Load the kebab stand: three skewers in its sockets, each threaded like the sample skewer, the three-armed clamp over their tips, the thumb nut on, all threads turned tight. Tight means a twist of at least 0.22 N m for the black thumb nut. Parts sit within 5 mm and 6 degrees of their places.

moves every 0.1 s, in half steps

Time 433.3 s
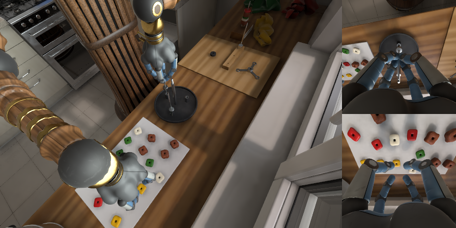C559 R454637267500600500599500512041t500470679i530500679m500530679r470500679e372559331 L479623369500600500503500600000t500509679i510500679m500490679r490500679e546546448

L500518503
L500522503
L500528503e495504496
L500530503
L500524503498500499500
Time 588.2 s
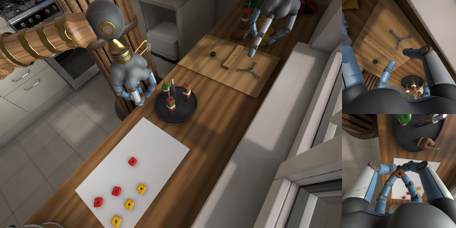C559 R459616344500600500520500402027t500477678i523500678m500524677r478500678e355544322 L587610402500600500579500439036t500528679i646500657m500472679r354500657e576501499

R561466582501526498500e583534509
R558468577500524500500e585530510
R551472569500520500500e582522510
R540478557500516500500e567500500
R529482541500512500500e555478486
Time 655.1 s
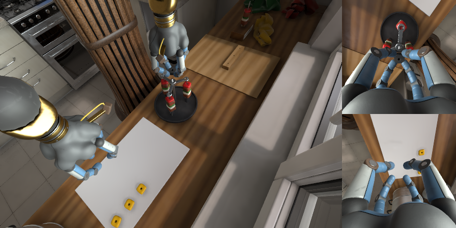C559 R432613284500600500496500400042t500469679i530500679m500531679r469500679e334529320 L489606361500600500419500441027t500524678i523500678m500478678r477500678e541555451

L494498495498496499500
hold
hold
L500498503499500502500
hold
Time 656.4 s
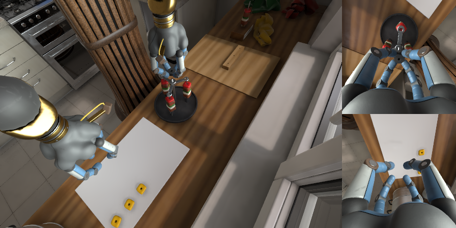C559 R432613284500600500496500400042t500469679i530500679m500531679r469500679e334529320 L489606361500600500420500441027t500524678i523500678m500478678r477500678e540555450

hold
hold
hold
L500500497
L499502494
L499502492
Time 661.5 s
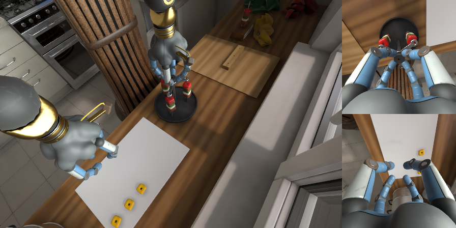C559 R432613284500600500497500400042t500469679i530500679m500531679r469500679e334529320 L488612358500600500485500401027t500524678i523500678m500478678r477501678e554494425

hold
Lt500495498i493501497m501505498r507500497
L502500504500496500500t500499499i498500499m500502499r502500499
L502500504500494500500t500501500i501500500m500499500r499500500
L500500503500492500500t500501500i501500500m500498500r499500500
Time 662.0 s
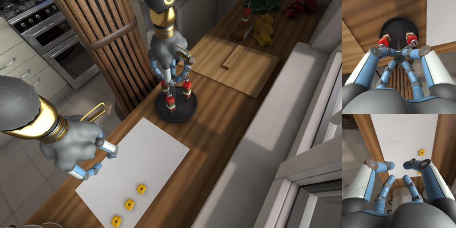C559 R432613284500600500496500400042t500469679i530500679m500531679r469500679e334529320 L489612358500600500488500401029t500526678i524501678m500477678r475501678e554494425

L500500503500488500500t500501500i502500500m500498500r498500500
L500500503500478500500t500502500i503500500m500497500r498500500
L500498503500448500500t500504500i504500500m500497500r496500500
L500498503498418499500i503500500m500497500e501522506
L500498503498406499500t500501500r498500500
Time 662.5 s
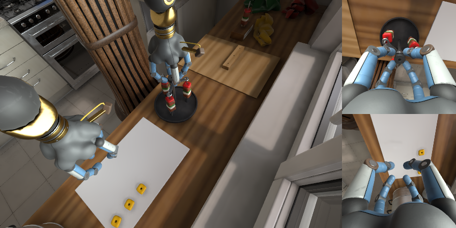C559 R432613284500600500497500400042t500469679i530500679m500531679r469500679e334529320 L489612358500600500536500407037t500530678i528501678m500473678r471500678e554498427

L498498503500404500500t500499500e499524504
L498500503500404500500t500499500i502500500m500497500r499500500
L500498503500406500500t500501500m500497500
L500498503500406500500t500502501i502499501m500497501r498500501e502530511
L500500503498404499500
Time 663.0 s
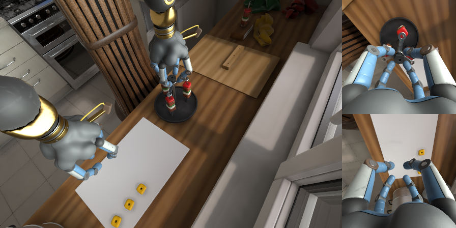C559 R432613284500600500496500400042t500469679i530500679m500531679r469500679e334529320 L489612358500600500596500472041t500531679i530500679m500470679r470500679e555505430

L499500502498404499500i501499500e500528510
L499500504500404500500m500499500
L500498503500406500500e499532512
L500498503500406500500
L500498503500404500500e497530510
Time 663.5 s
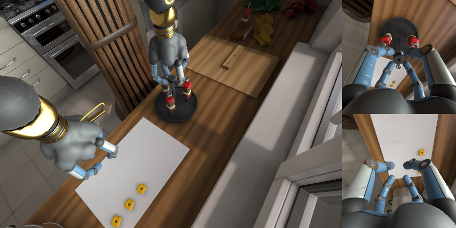C559 R432613284500600500496500400042t500469679i530500679m500531679r469500679e334529320 L489612358500600500580500560043t500531679i531500678m500469679r469500679e555514433

L500500503498404499500
L498500503498406499500
L499498504499406502500e493538512
L500498503499404502500
L500498503500404500500e489540512
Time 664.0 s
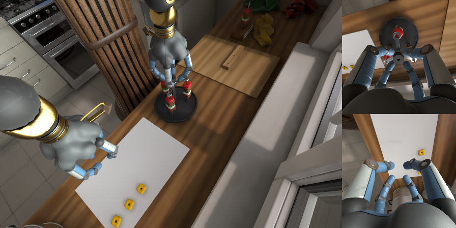C559 R432613284500600500496500400042t500469679i530500679m500531679r469500679e334530320 L489612358500600500499500600043t500531679i531500678m500469679r469500679e554524438

L500500503500404500500
L500500503498402499500e486542512
L499498504498400499500
L500498503500400500500e482544511
L500500503500400500500
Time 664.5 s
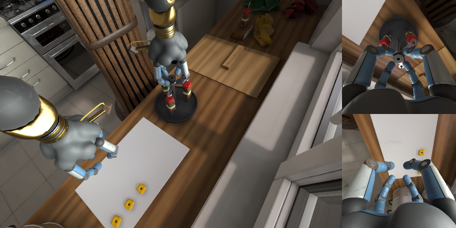C559 R432613284500600500496500400042t500469679i530500679m500531679r469500679e334530320 L489612358500600500418500557043t500531679i531500678m500469679r469500679e550536442

L499500502498400499500e476546512
L498498503498410499500
L499498504500448500500
hold
hold
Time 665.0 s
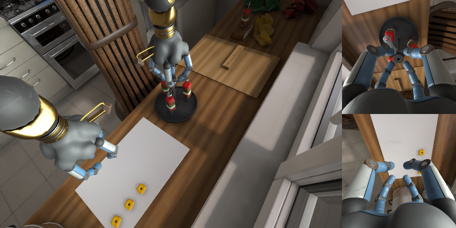C559 R432613284500600500496500400042t500469679i530500679m500531679r469500679e334529320 L489612358500600500400500508043t500531679i531500678m500469679r469500679e546545445

Lt500499500r501500500
Lt500495500i496500500m500505500r506500500
L500498503498502499500t500495500
L500498503498504499500t500495500i496500501m500505500r506500500
L500498503500506500500t500495500i496500501m500505500r505500500
L500500503500512500500i495500500m500505500
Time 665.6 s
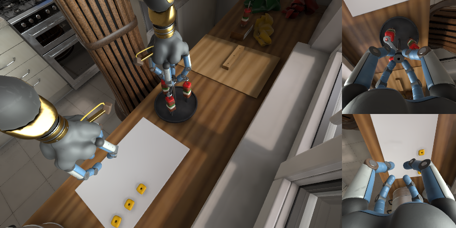C559 R432613284500600500496500400042t500469679i530500679m500531679r469500679e334529320 L489612358500600500401500511031t500525679i527500679m500474679r476500679e546545445

L500500503500524500500t500498499i497500498m500503499r503500498e507484490
L500500503500554500500t500495496i493500495m500507496r508500495
L502500504500586500500t500492495i489501494m500510494r512499493e519456481
L500498503500598500500t500492496i489501494m500511494r512499494
L500496503500600500500t500491496i488501494m500511494r512499494e519450481
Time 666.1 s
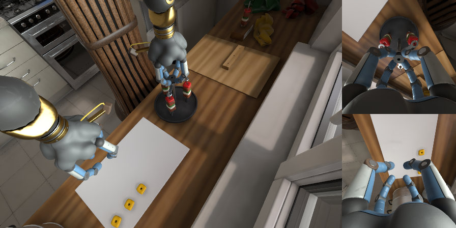C559 R432613284500600500496500400042t500469679i530500679m500531679r469500679e334529320 L489612358501600500424501565027t500523678i524499678m500477678r478501678e550536442

L499496504502602501500r513499494
L499496504502600501500i488502494e513452479
L500496503500598500500m501512494
L499496504500596500500r513500493e509456481
L499496504500596500500
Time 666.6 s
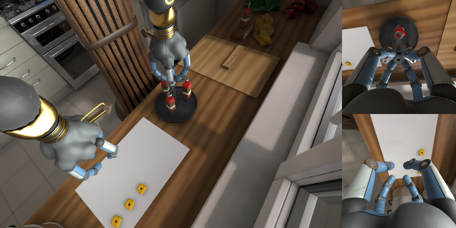C559 R432613284500600500497500400042t500469679i530500679m500531679r469500679e334529320 L489612358501600500510500600026t500523678i524499678m500477678r478500678e554523437

L499496504502596501500
L499496504502596501500e503462482
L501496506500596500500
L501496506500596500500e502464484
L501496506500596500500
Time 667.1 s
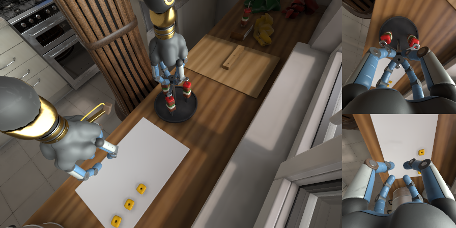C559 R432613284500600500496500400042t500469679i530500679m500531679r469500679e334529320 L489612357500600500586500552026t500523678i524499678m500477678r478500678e555513433

L501496506500594500500e499468484
L501496506501594498500
L501496506501596498500e496468482
L501496506500596500500
L502496507500596500500i489503495e497474488
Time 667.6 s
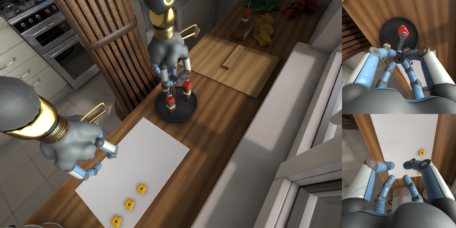C559 R432613284500600500496500400042t500469679i530500679m500531679r469500679e334529320 L488612357500600499593500463026t500523678i524499678m500477678r478500678e555504429

L502496507500596500500
L502496507501596498500e495474486
L501496506501594498500
L504496505501594498500e492476484
L504496505500596500500
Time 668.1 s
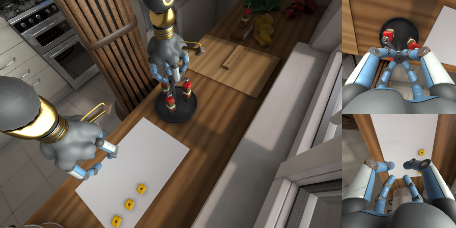C559 R432613284500600500496500400042t500469679i530500679m500531679r469500679e334529320 L488612358500600500526500403026t500523678i524500678m499477678r478501678e554497426

L504496505500586500500e494478488
L504496505500550500500
L502496504500516500500
hold
hold
Lt500493496i493502496m501508496r510499495
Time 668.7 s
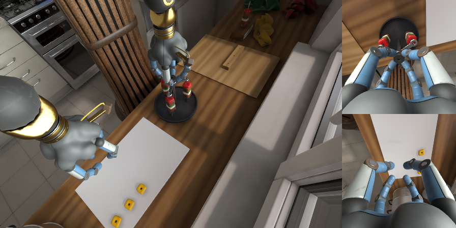C559 R432613284500600500497500400042t500469679i530500679m500531679r469500679e334530320 L488612358500600500485500401026t500524679i524500678m500478678r478501678e553494425

L502496504501496498500t500498499i498500499m500502499r503500499
L502496504501494498500t500501500i501500500m500499500r499500500
L503496502500490500500t500501500i501500500m500498500r499500500
L503498502500486500500t500502500i502500500m500498500r498500500
L502498504500478500500t500502500i502500500m500498500r498500500
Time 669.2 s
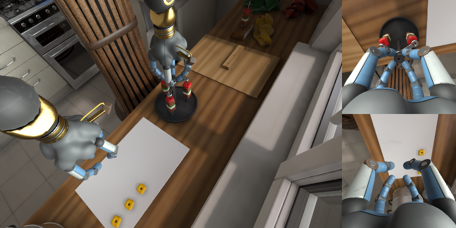C559 R432613284500600500496500400042t500469679i530500679m500531679r469500679e334530320 L489612358500600500491500400031t500526679i525500678m500476678r475501679e553495425

L500498503498448499500t500505500i504500500m500496500r495500499
L500500503498418499500i504500500m500495500r495500499e501522506
L499500504500406500500m500496501r495499500
L499498504500404500500m500497501r498499501e503526510
L499500502499406502500
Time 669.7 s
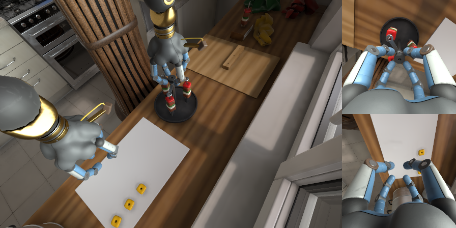C559 R432613284500600500496500400042t500469679i530500679m500531679r469500679e334529320 L489612358500600500560500420041t500531679i530500678m500470679r469500679e555500427

L500498503500406500500e501526508
L500498503500404500500
L498500503498404499500e498526506
L499500502498406499500
L500498503500406500500
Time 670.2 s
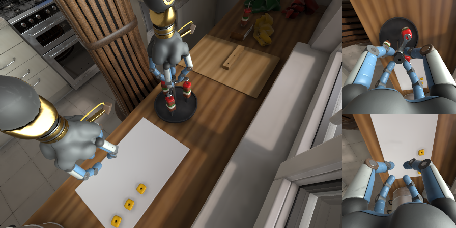C559 R432613284500600500496500400042t500469679i530500679m500531679r469500679e334529320 L489612358500600500600500500042t500531679i530500678m500470679r469500679e555507431

L500498503500404500500i501500501e499532512
L500498503500404500500
L499500504500406500500e497532510
L500500503500406500500
L500498503500404500500
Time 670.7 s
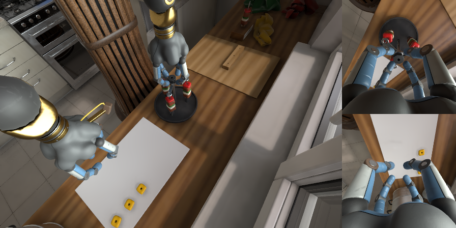C559 R432613284500600500497500400042t500469679i530500679m500531679r469500679e334529320 L489612358500600500561500580042t500531679i531500679m500470679r469500679e555517435

L500498503498404499500e493536512
L499500504498406499500
L498498503500406500500e492536511
L500500503500404500500
L500498503498402499500e488542513
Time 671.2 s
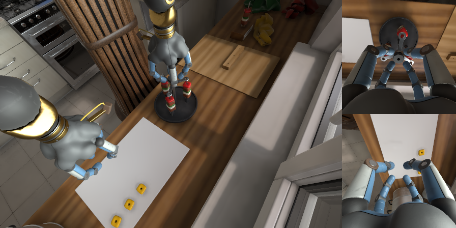C559 R432613284500600500496500400042t500469679i530500679m500531679r469500679e334529320 L489612358500600501473500596042t500531679i531500679m500470679r469500679e553528439

L500500503498400499500
L500500503500400500500e484546515
L500498503500400500500
L500498503498400499500e478546513
L499500504498410499500
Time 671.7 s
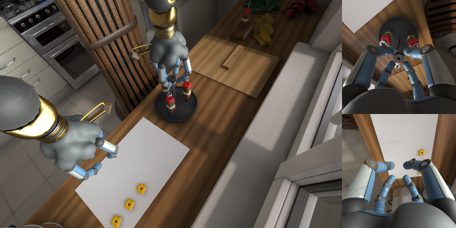C559 R432613284500600500496500400042t500469679i530500679m500531679r469500679e334529320 L489612358500600500405500531042t500531679i531500679m500470679r469500679e548541444

L499500504498448499500
hold
L500498503
hold
Lt500496500i496500500m500503500r504500500
